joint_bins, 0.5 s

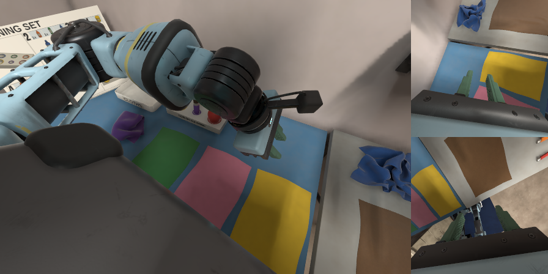R joints 131 64 -73 142 114 -102 89, 314 -250 232, 2 0 -100, -14 -99 0, 70. L joints 115 41 -81 131 64 -70 11, 458 50 170, 42 -44 -79, -91 -22 -36, 31. Torso joints 368. Base. Head 36 52. Camera 189 44 482, 50 36 -79, 59 -81 0

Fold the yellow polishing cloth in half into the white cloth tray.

120 118 130 125 122 129 89 141 134 118 125 121 148 111 127 72 128 128 128 128 128 128
